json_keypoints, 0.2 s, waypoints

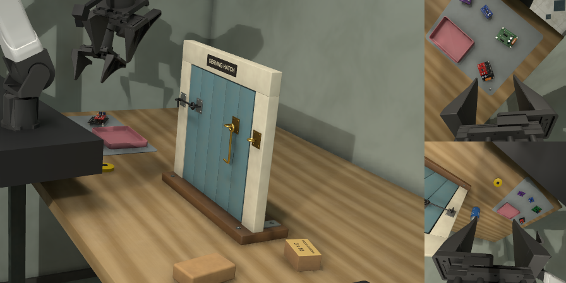R 256 -274 263, 27 23 -93, -46 89 8, 75. L 410 149 116, -29 -28 -92, -63 77 -4, 75. Camera -350 -1433 483, 58 76 -29, 81 -58 9
{"right": {"points": [222.6, -301.4, 374.7, 277.2, -315.9, 258.6, 233.8, -231.7, 266.6]}, "left": {"points": [444.0, 182.3, 226.2, 379.7, 185.3, 114.4, 439.8, 111.8, 118.2]}}

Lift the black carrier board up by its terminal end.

{"right": {"points": [228.5, -265.9, 364.8, 291.9, -267.4, 252.4, 238.2, -189.5, 261.2]}, "left": {"points": [460.4, 178.8, 192.4, 387.0, 169.0, 86.7, 456.1, 103.8, 87.5]}}
